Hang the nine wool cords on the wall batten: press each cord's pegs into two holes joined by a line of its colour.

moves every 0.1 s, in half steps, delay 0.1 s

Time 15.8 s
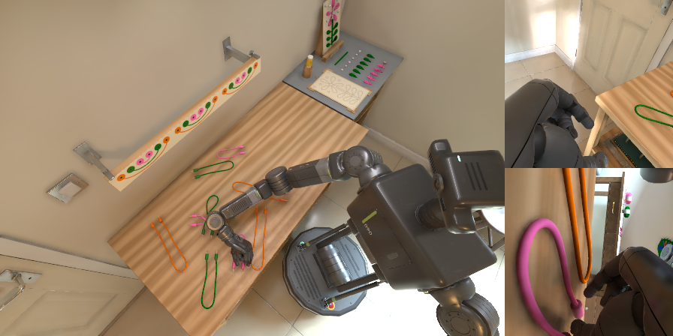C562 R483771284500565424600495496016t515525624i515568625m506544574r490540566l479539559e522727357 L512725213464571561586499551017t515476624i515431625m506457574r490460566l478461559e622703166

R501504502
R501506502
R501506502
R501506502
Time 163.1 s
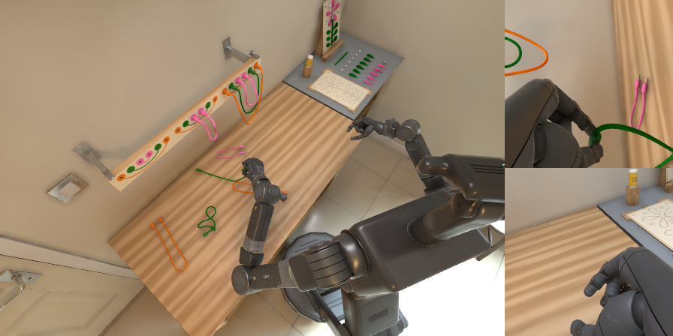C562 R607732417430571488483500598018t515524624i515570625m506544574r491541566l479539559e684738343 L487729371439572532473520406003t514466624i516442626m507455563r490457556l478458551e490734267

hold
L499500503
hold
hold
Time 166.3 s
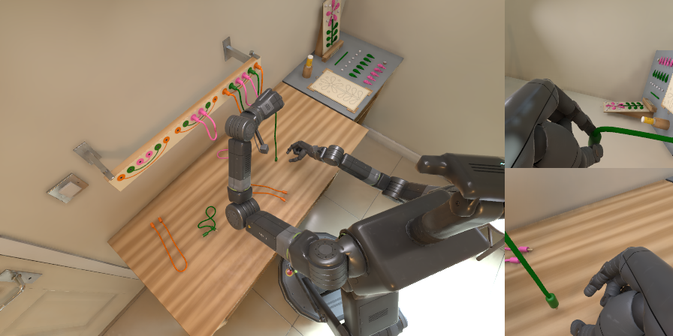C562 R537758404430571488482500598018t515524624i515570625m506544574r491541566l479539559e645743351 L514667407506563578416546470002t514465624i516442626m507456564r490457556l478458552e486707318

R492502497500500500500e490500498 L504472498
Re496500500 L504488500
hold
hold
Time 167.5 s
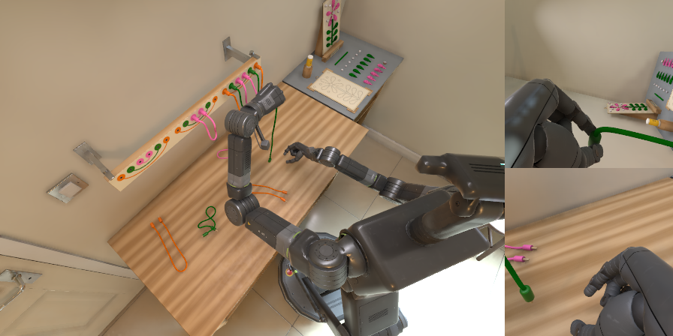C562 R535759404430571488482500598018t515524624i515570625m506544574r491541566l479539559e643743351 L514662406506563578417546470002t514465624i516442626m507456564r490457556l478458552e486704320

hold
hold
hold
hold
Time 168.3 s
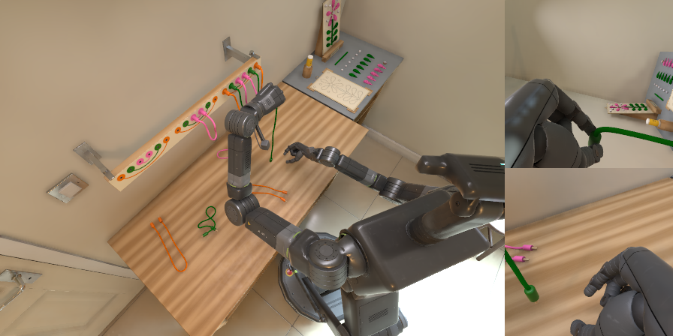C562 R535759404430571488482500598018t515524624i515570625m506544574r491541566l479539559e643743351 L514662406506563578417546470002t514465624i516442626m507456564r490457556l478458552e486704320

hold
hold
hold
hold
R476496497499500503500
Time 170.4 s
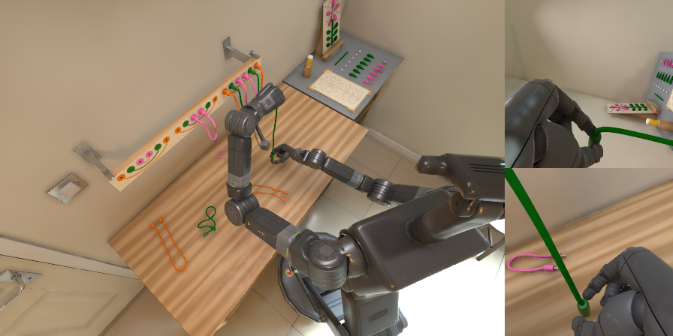C562 R518758402425564485482502598010t515529624i515565626m506544574r491541566l479539559e629741349 L514662406506563578417546470002t514465624i516442626m507456564r490457556l478458552e486704320

Rt500503500i500494500
Rt500504500i501494500
Rt500504500i501494500
Rt501502499i501496498
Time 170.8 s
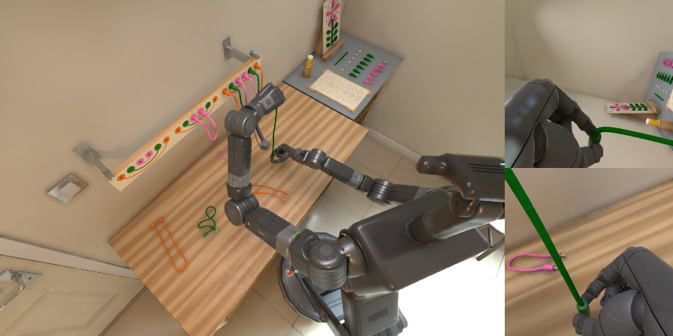C562 R518758402425564485482502598004t515532624i516558626m506544574r491541566l479539559e628741349 L514662406506563578417546470002t514465624i516442626m507456564r490457556l478458552e486704320

Rt501508497i502491496m500500498r500500498l500500498
Rt501513495i502487494m500500497r499500497l501500497
Rt501515495i502487495
Rt501514496m500500497r500500497l501501497
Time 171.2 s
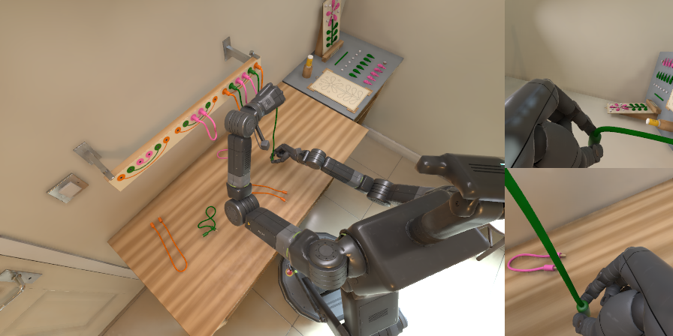C562 R518758402425564485482502598002t515532624i517556625m506544573r490541564l479539558e628741349 L514662406506563578417546470002t514465624i516442626m507456564r490457556l478458552e486704320

Rt501509498i501492497m500500497r500500497
Rt501505499i501495499m500500497l500500498
Rm500500497r500500497l500500498
Rt501504499i501496499
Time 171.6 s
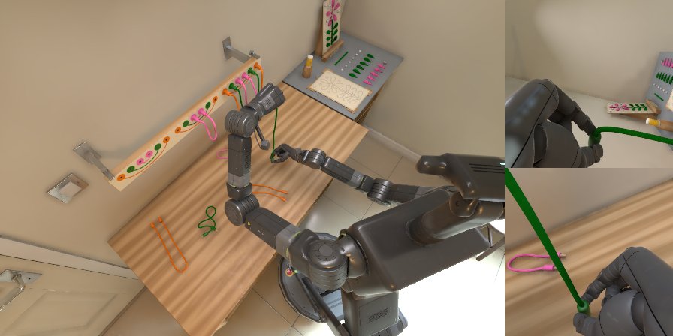C562 R518758402425564485482502598003t515532624i516557625m506544569r490541561l479540555e628741349 L514662406506563578417546470002t514465624i516442626m507456564r490457556l478458552e486704320

R504496498t500502500i500498499m500500501r500501500l500501500
R504494498t499500500i500500499r500500502l500500501
R504494500t500499500i500501500
R504494500t500498500i499502500
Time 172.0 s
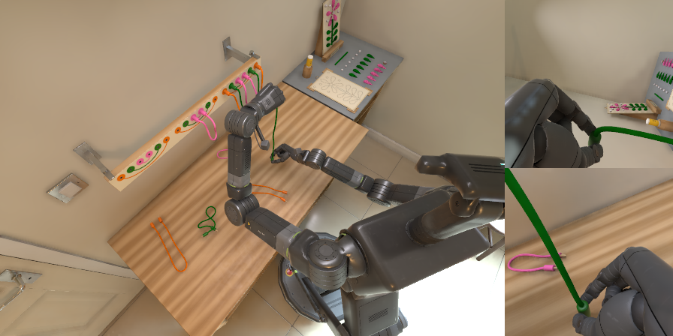C562 R518758402425564485482502598004t515531624i516557625m506544569r490541560l479540554e629741349 L514662406506563578417546470002t514465624i516442626m507456564r490457556l478458552e486704320

R504494500t500498500i499502500
Rt500495500i499507500m500500501r500500501l501500501
Rt500494500i499509500m500500502r500500502l500500502
Rt500496500m500499503
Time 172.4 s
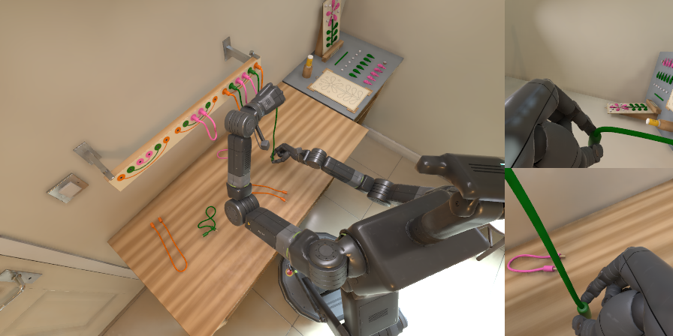C562 R518758402425564485482502598008t515529624i516560625m506544570r490540562l479540555e629741349 L514662406506563578417546470002t514465624i516442626m507456564r490457556l478458552e486704320

Rm500499503r500500502l500500502
Ri500502500m500500502r500500502l500500502
Rr500500502
Ri500501500m500500501r500500502l500500502
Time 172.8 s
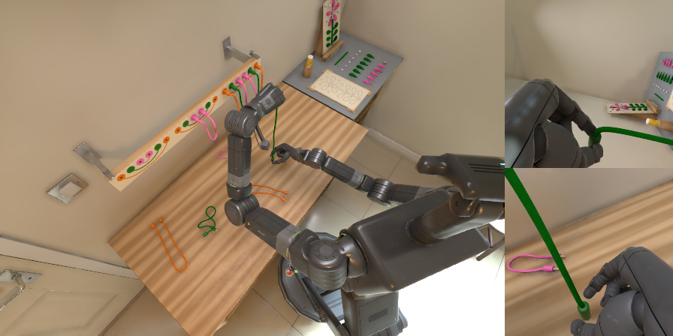C562 R518758402425564485482502598015t515525624i515567625m506543573r490540564l478540557e629741349 L514662406506563578417546470002t514465624i516442626m507456564r490457556l478458552e486704320

hold
hold
hold
hold
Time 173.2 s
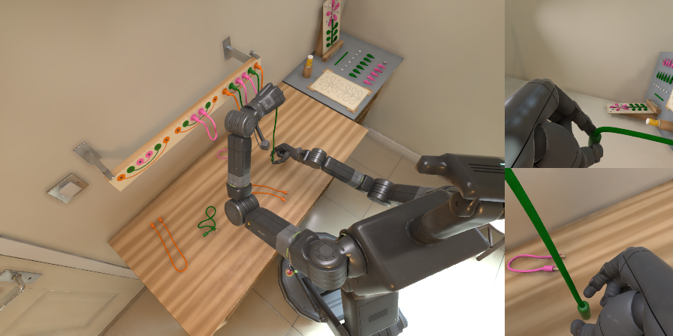C562 R518758402425564485482502598016t515525624i515568625m506543574r490540566l478540559e629741349 L514662406506563578417546470002t514465624i516442626m507456564r490457556l478458552e486704320

hold
hold
Lt500491498
hold
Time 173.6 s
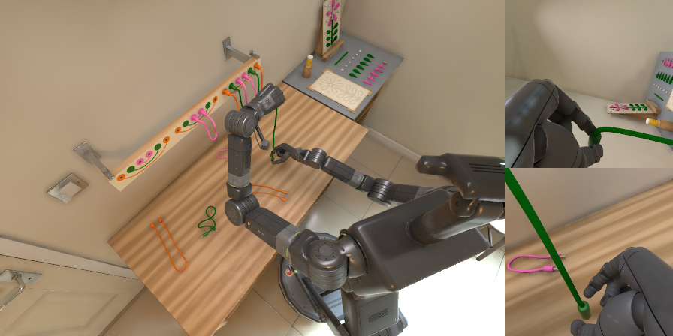C562 R518758402425564485482502598016t515525624i515568625m506543574r490540566l478540559e629741349 L514662406506563578417546470002t514465624i516442626m507456564r490457556l478458552e486704320

hold
hold
hold
hold
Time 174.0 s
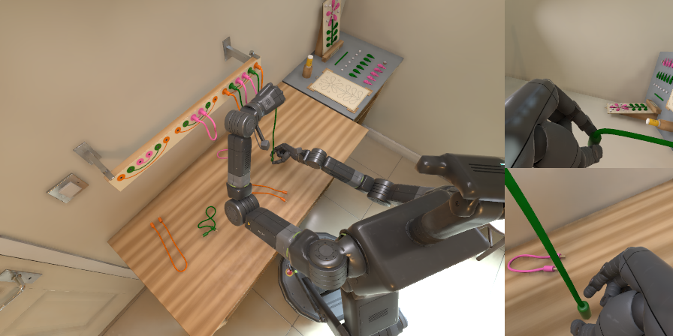C562 R518758402425564485482502598016t515525624i515568625m506543574r490540566l478540559e629741349 L514662406506563578417546470002t512466625i516442626m507456564r490457556l478458552e486704320

hold
R505496497501500497500t501504500i500497500 Lt502490497
R507494496502500495500t500505500i500495500
R507496496t500505500
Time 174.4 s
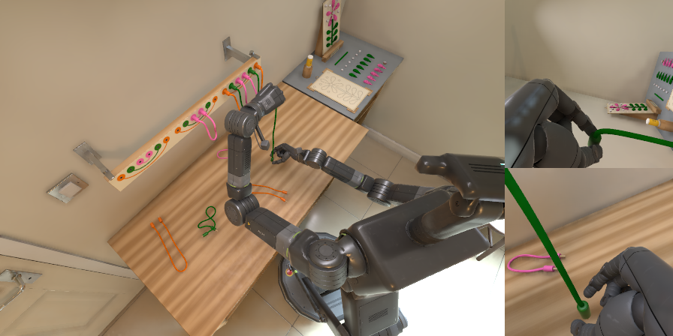C562 R519758402425564485482502598015t515525624i515568625m506543574r490540566l478540559e629741349 L514662406506563578417546470002t512466625i516442626m507456564r490457556l478458552e486704320

R504498498t500505500i500495500
R502500499t500504500i500495500
Rt500504500i500495500
Rt500504500i501495500
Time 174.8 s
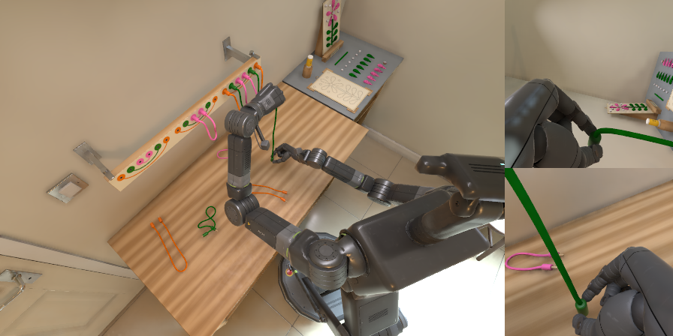C562 R519757401426566486482501598006t515532624i515562626m506543574r490540566l478540559e629741349 L514662406506563578417546470002t513465625i516442626m507456564r490457556l478458552e486704320

Rt500504500i501495500
Rt500502499i500497499
Rt501506498i501493498m500500499r500500499l501500499
Rt501511496i502489496m500500497r500500497l501500497
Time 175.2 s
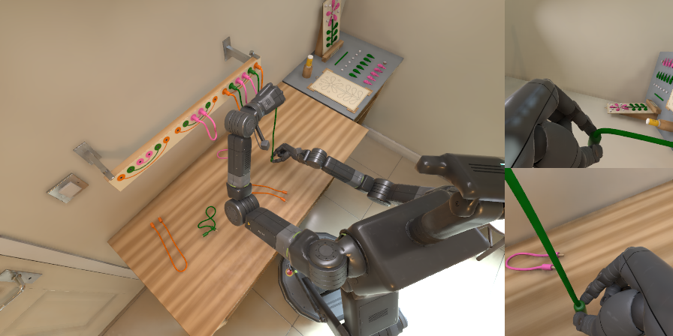C562 R519758401426566486482501598002t515534625i516558626m506543574r490540566l478540559e629741349 L514662406506563578417546470002t513465625i516442626m507456564r490457556l478458552e486704320

Rt501513496i502488496
Rt501514496i502487495m500500497r500500497
Rt501506498i501494498m500500499r500500499
R501498497t500499500i500501500m500500502r500500502l500500502
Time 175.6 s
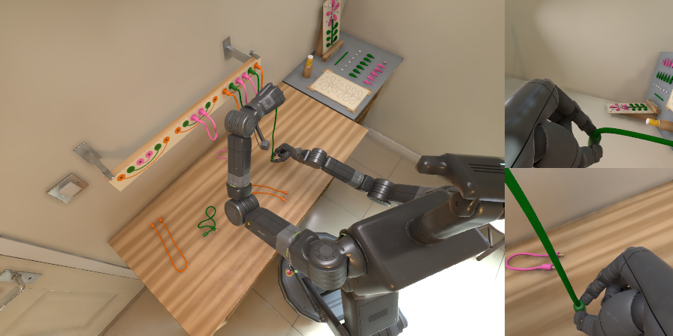C562 R519757401426566486482501598000t515535624i516557625m506544571r490540563l479540556e629741349 L514662406506563578417546470002t513465625i516442626m507456564r490457556l478458552e486704320

Rt500498500m500500502r500500502l500500502
Rt500498500i500502500
R502498499t500498500i500502500
Rt500497500i499503500
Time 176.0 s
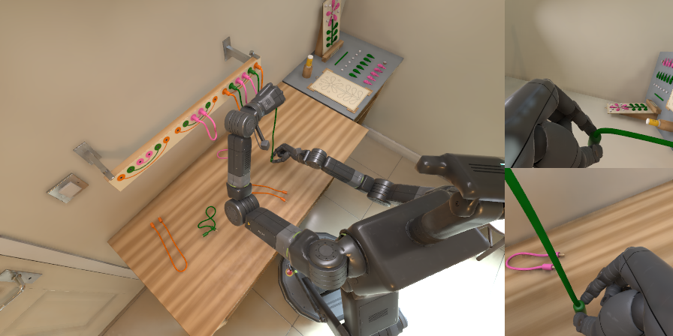C562 R519758401426566486482501598003t515533624i516559626m506544573r490540565l479540558e629741349 L514662406506563578417546470002t513465625i516442626m507456564r490457556l478458552e486704320

Rt500492500i499509500m500500501r500500501
Rt500494500l500500501
hold
hold
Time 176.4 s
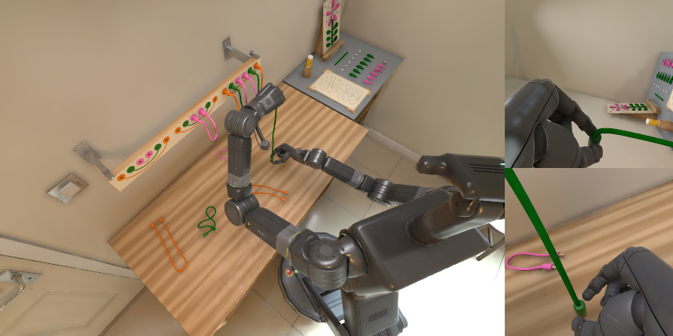C562 R519758401426566486482501598013t515527624i515566626m507544574r490540565l479540558e629741349 L514662406506563578417546470002t513465625i516442626m507456564r490457556l478458552e486704320

hold
hold
hold
R500498500
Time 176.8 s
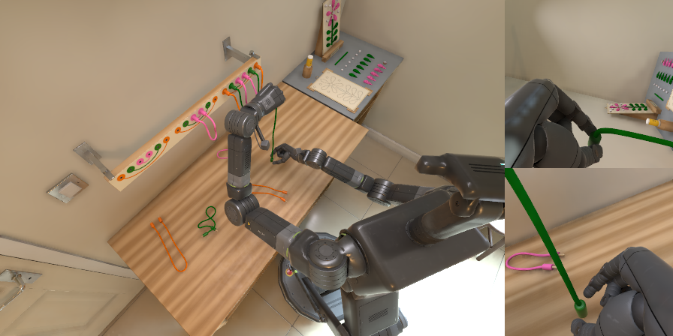C562 R519758401426566486482501598015t515526624i515568626m507544574r490540565l479540559e629741349 L514662406506563578417546470002t513465625i516442626m507456564r490457556l478458552e486704320

hold
hold
Lt503490497
hold
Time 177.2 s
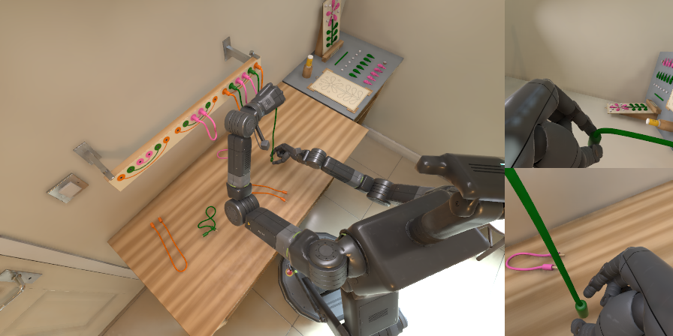C562 R518758401426566486482501598015t515526624i515568626m507544574r490540565l479540559e628741349 L514662406506563578417546470002t513465625i516442626m507456564r490457556l478458552e486704320

hold
R501496497498500501500t500505500i500494500
R501496497497500504500
R501498497i500494500
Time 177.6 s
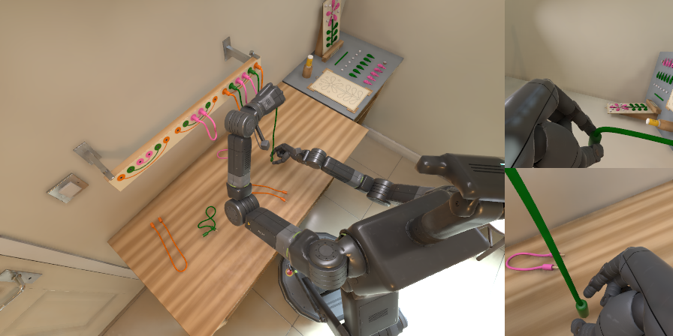C562 R518758401426566485482502598014t515526624i515567626m507544574r490540565l479540559e628741349 L514662406506563578417546470002t514465625i516442626m507456564r490457556l478458552e486704320

Rt500504500i500494500
Rt500503500i500494500
Rt500503500i501494500
Rt500504500i501493499
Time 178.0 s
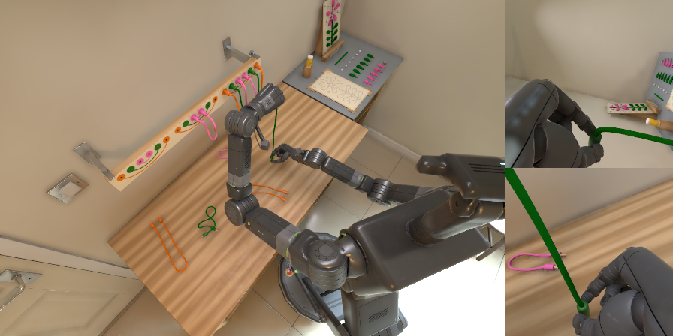C562 R518758401425565485482502598005t515532624i516559626m507544574r490540565l479540559e628741349 L514662406506563578417546470002t514465625i516442626m507456564r490457556l478458552e486704320

Rt501504499i501494498
Rt501510497i502490496m500500497r500500498l500500498
Rt502515495i503486494r500500497
Ri502487495m500500497l501500497
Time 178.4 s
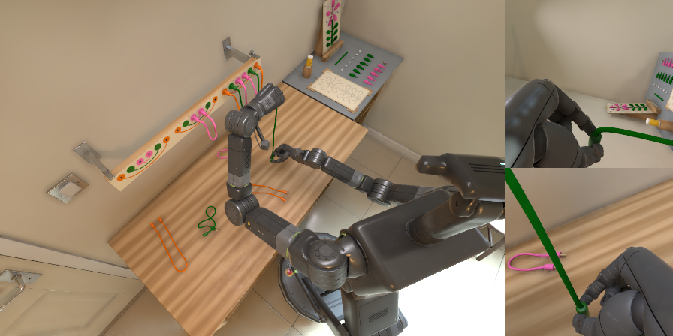C562 R518758401425565485482502598003t515532624i516557626m506544573r490540565l479540559e628741349 L514662406506563578417546470002t514465625i516442626m507456564r490457556l478458552e486704320

Rt502515495i502486495m500500497r500500497
Rm500500497r500500497l501501498
Rm500500497l500500498 B500500503
Rm500500497r499500497l500500498 B500500514
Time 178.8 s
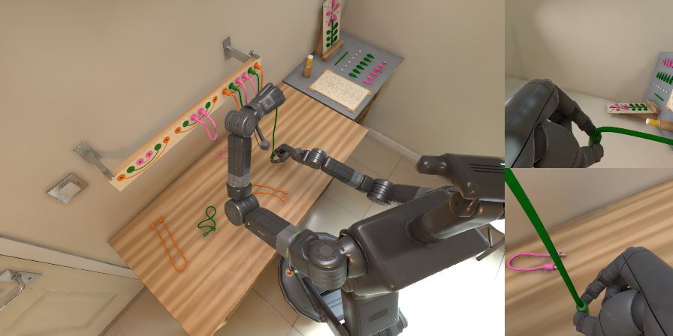C562 R518758401425565485482502598002t515534624i517557626m507544569r491540561l479540556e628741349 L514662406506563578417546470002t514465625i516442626m507456564r490457556l478458552e486704320

B500500528
Rt502513496i502485494m500500497r500501497l500501498 B499500542
Lt501490497 B499499554
B499499564
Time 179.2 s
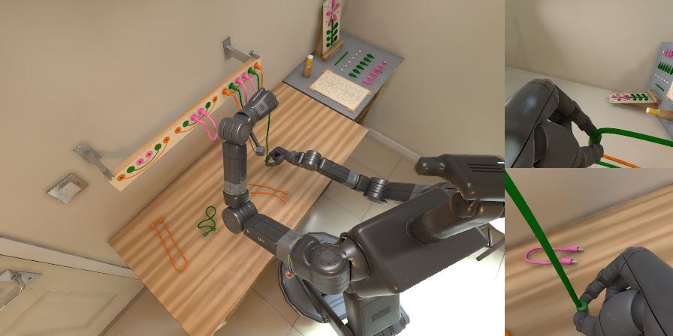C562 R510758395427565479475502597002t515534624i517557626m507544566r490540559l479540553e624741351 L505662400500563578419546463002t514465625i516442626m507456564r490457556l478458552e484704311

Rm500501498r499501499l500501498 B500500570
B500500572
B499499571
Rr500501499 B499499568
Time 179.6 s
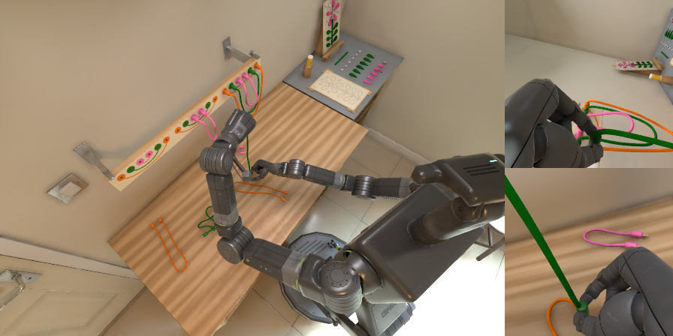C562 R490758374432565465455502589002t515533624i516557626m507545563r490542557l478542551e610741355 L484662378484563576428546448002t514465625i516442626m507456564r490457556l478458552e481704288

B499500561
B500500552
B500500540
B500500525
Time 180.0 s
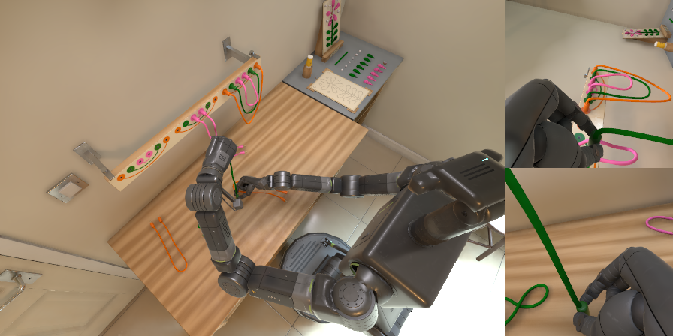C562 R476758352440565453439502579002t515533624i516557626m507545563r490542556l478542551e598741356 L470662355470563572440546435002t514465625i516442626m507456564r490457556l478458552e484704266

B500500511
hold
hold
hold
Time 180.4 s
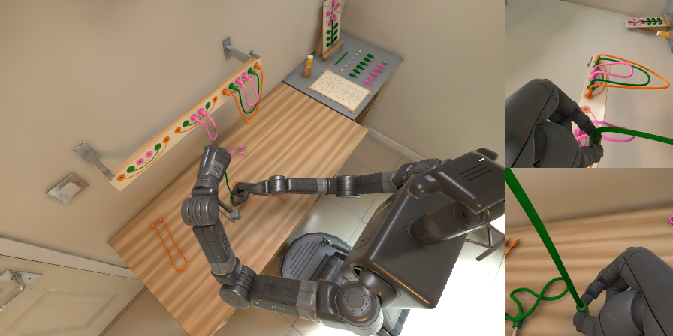C562 R473758347443565450436502577002t515533624i516557626m507545563r490542556l478542551e594741356 L466662349467563571443546432002t514465625i516442626m507456564r490457556l478458552e485704260

hold
hold
hold
hold
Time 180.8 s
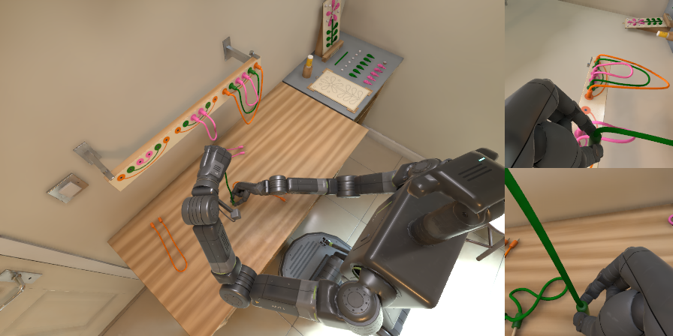C562 R473758347442565450436502577002t515533624i516557626m507545563r490542556l478542551e594741356 L467662349467563571443546432002t514465625i516442626m507456564r490457556l478458552e485704260

hold
hold
hold
hold
R501470511507492505500 L502494504502500499500
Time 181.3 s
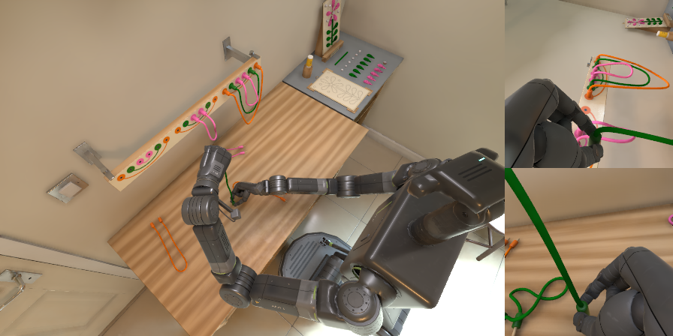C562 R473758347442565450436502577002t515533624i516557626m507545563r490542556l478542551e594741356 L467662349467563571443546432002t514465625i516442626m507456564r490457556l478458552e485704260

R500440522515482512500 L497492508504500498500
R500410534520474517500 L495490512504500495500
R500398538522472516500 L494488514506500495500
R499386541524472517500 L491486514506500495500
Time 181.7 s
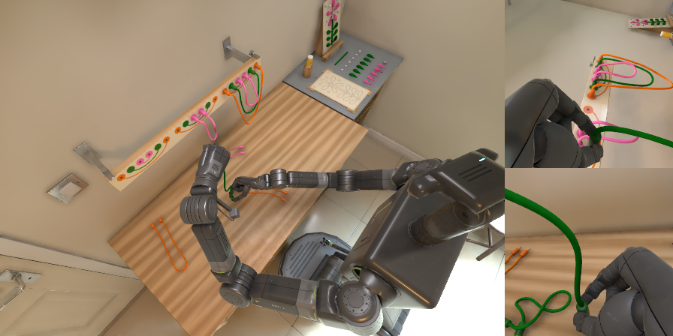C562 R472748350443565450429492569002t515533624i516557626m507545563r490542556l478542551e594738364 L466661350468562572443548433002t514465625i516442626m507456564r490457556l478458552e485704262

R499388541526472516500e490432589 L491486514507500496500
R501388540525470514500e490422584 L490488512507500496500
R500390538527472513500e489420574 L491488514504500495500
R499392537527474513500 L492486515504500495500
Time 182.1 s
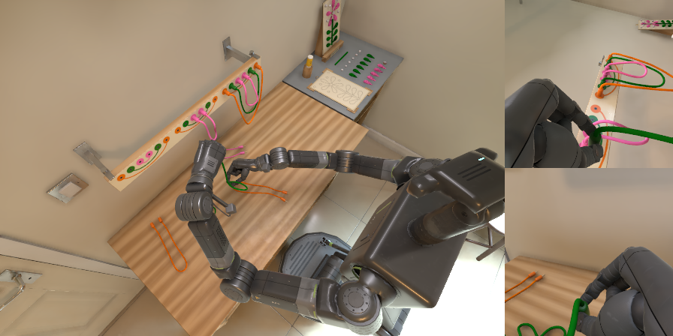C562 R472726359446568450418473551002t515533624i516557626m507545563r490542556l478542551e592725381 L463659353470559575445553436002t514465625i516442626m507456564r490457556l478458552e485703264

R499396537529476512500 L494488514506500495500
R501396538531476511500 L493488513506500495500
R501398536533478512500 L490488512506500495500t500490497
R500402531533480512500 L491486514507500496500
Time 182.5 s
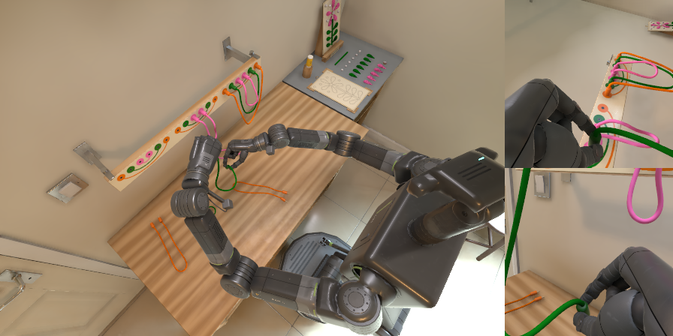C562 R471706367449573456414457529002t515533624i516557626m507545563r490542556l478542551e589709392 L461657356473558577447558438002t514465625i516442626m507456564r490457556l478458552e485702267

R500404530534482514500 L491486514507500496500
R502406530535484516500 L491486514505500497500
R502408530535488516500 L490488512504498495500
R503412528536490517500 L493488513506498495500
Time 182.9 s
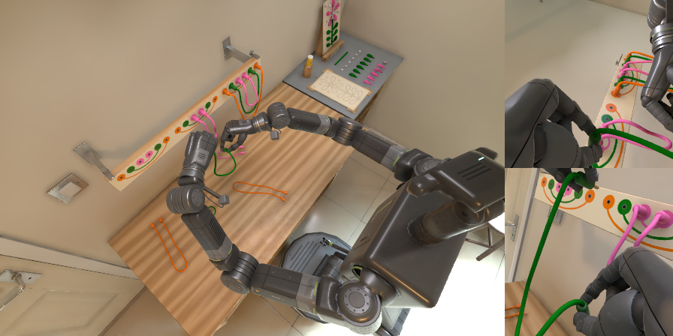C562 R470687373446578467417445506002t515533624i516557626m507545563r490542556l478542551e587696396 L458655359475555579449562440002t513465625i516442626m507456564r490457556l478458552e486701269

R502416526535492520500 L491488514506500495500
R504422525533492521500 L491486514507500496500
R504424525533494521500 L490486512506500495500
R503428523534496523500 L493488513506500495500
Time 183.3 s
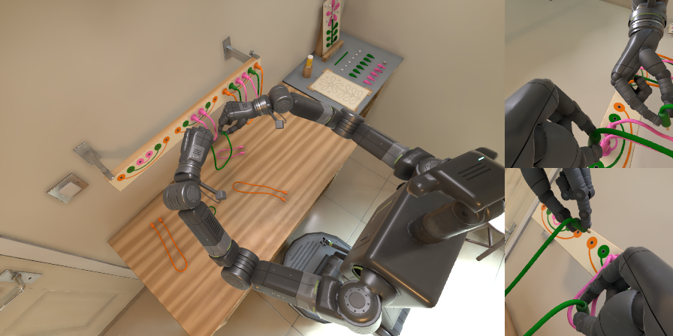C562 R470670380438576482425435487002t515533624i516557626m507545563r490542556l478542551e585688398 L456653362476553581451566443002t513465625i516442626m507456564r490457556l478458552e486700272

R504432521533496524500 L491488514504500495500
R503440519532496526500 L491488514505500497500
R503444519530494527500 L490488512507500496500
R505456513528494528500t503514496i502486495r500501500e504498503 L492488511506500495500
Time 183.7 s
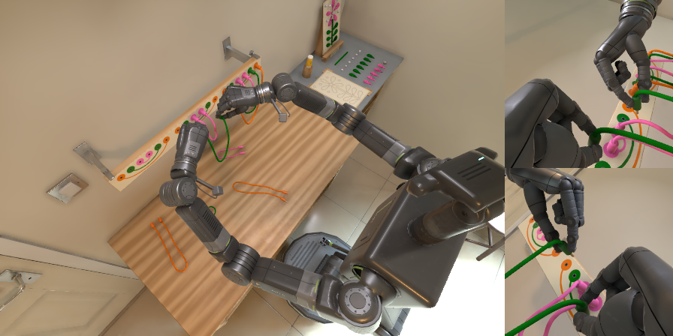C562 R469656385426567496437429469002t515533624i516557626m507545563r490542556l478542551e585683399 L454650365478551583454570445002t513465625i516442626m507456564r490457556l478458552e486698275

R505466509528494528500 L494490510506500495500
R505480506525496526500 L497492506
R504490503517496520500 L499494503504500498500
R502494499511498512500
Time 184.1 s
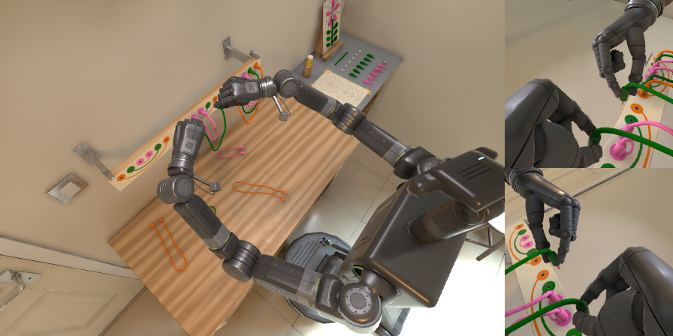C562 R469649388415552505452426453002t516534624i516557626m507545563r490543556l478542551e586684399 L452649367480548585456573448002t513465625i516442626m507456564r490457556l478458552e487697277

Lt502490497
R504496498
hold
hold
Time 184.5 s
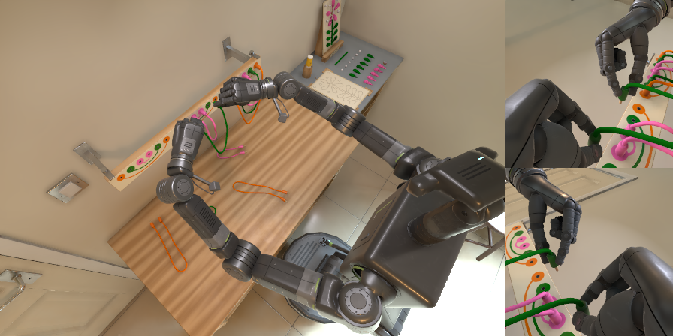C562 R469648388412547506457426449002t516534624i516557626m507545563r490543556l478542551e586686399 L452648367480547586456574449002t513465625i516442626m507456564r490457556l478458552e487697277

L503498501
hold
hold
hold
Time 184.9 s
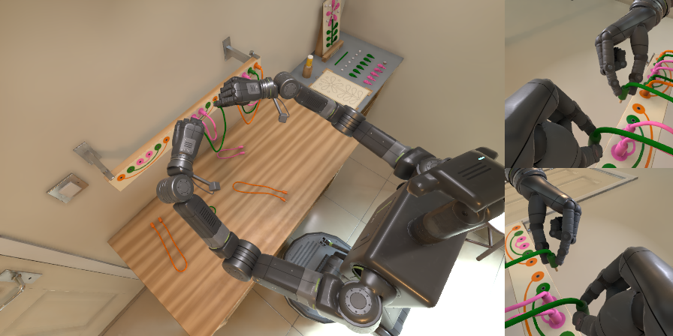C562 R469648388412547506457426449002t516534624i516557626m507545563r490543556l478542551e586686399 L452649367480547586456574449002t513465625i516442626m507456564r490457556l478458552e487697277

hold
hold
hold
R504514498t501514496 L504514498503498501500
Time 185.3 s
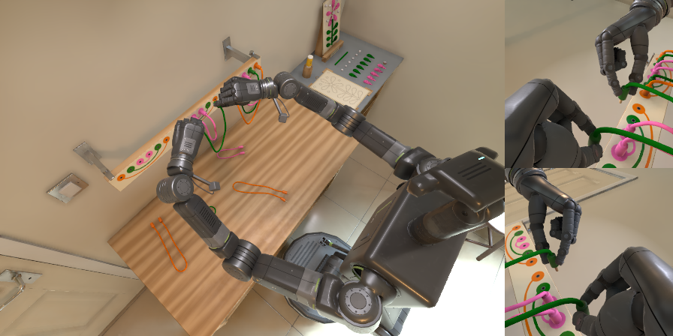C562 R469648388412547506457426449002t516534624i516557626m507545563r490543556l478542551e586686399 L452649367480547586456574449002t513465625i516442626m507456564r490457556l478458552e487697277

R502532499501498502500 L502532499504496503500
R495542503502498504500 L496544505504496503500
R488538508503498505500 L489538510502496504500
R486526512505500504500 L487524514502496504500
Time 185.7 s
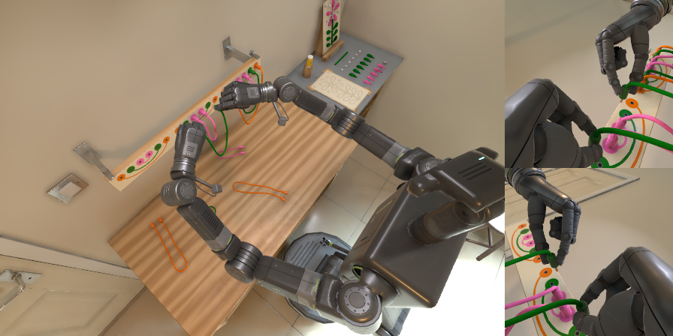C562 R469654388411546506458426448002t516534624i516557626m507545563r490543556l478542551e586690398 L451654368478545586456574449002t513465625i516442626m507456564r490457556l478458552e489702276

R489510513 L489508513502496504500
R495498507 L495498507
L499496503501498502500
hold
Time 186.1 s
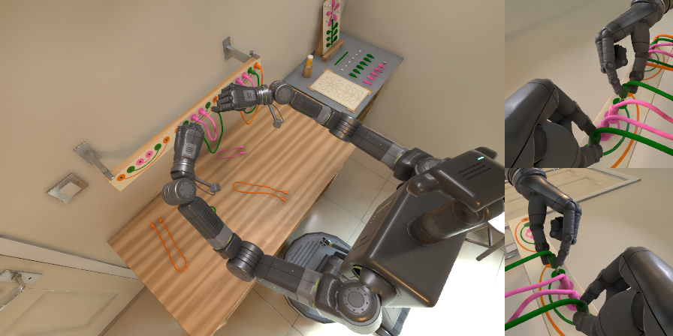C562 R466657391411544506460426447002t516534624i516557626m507545563r490543556l478542551e584692396 L448657370475544586456574449002t513465625i516442626m507456564r490457556l478458552e489703277

hold
R502498499
hold
hold
